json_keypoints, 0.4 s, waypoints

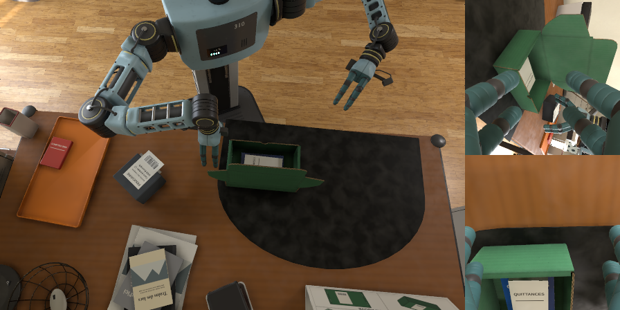R 394 -156 111, 1 1 -100, -88 47 -1, 112, tips 18 -66 131, 19 66 131, -19 66 131, -19 -66 131. L 436 261 190, 53 -76 -38, 22 -31 93, 39, tips 19 28 131, 19 -28 131, -19 -28 131, -19 28 131. Base. Camera 752 -207 980, -33 10 -94, 35 94 -2
{"right": {"points": [392.5, -157.2, 230.6, 452.0, -187.6, 111.1, 336.0, -125.2, 110.1], "thumb": [18.5, -66.1, 131.2], "index": [18.6, 65.9, 131.0], "middle": [-18.6, 66.4, 131.2], "ring": [-18.6, -66.3, 131.3]}, "left": {"points": [372.1, 351.9, 235.3, 442.4, 251.8, 217.8, 429.5, 269.9, 162.8], "thumb": [18.8, 27.6, 131.4], "index": [18.6, -27.9, 130.9], "middle": [-18.6, -27.7, 130.8], "ring": [-18.6, 27.6, 131.1]}, "base": [0.0, 0.0, 0.000]}

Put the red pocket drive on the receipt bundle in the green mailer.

{"right": {"points": [319.8, -306.9, 233.1, 376.7, -340.2, 113.1, 263.0, -273.8, 113.0], "thumb": [18.5, -65.9, 131.2], "index": [18.6, 65.3, 131.1], "ring": [-18.6, -65.7, 131.3]}, "left": {"points": [372.0, 351.3, 235.5, 442.4, 251.2, 217.9, 429.4, 269.4, 162.9], "thumb": [18.8, 27.9, 130.9], "index": [18.6, -27.9, 131.0], "middle": [-18.6, -27.9, 130.6], "ring": [-18.6, 27.9, 131.2]}, "base": [0.1, 0.0, 0.000]}
